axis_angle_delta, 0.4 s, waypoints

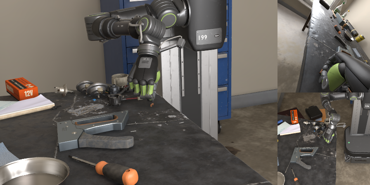R 461 -355 14, -7 4 -100, 82 -56 -8, 0, tips 18 42 97, 23 56 95, 7 50 68, -12 46 61, -26 44 55. Camera 1653 -757 429, -91 28 -30, 31 95 -5

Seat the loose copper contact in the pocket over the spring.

position: 0.1 -0.2 0.0; rotation: 0.29 0.46 -0.84 1.5; gripper: 1.0; thumb: 0.0 -0.9 0.1; index: -0.2 1.2 0.2; middle: 0.0 0.0 0.3; ring: 0.0 0.0 0.3; little: 0.0 0.0 0.2
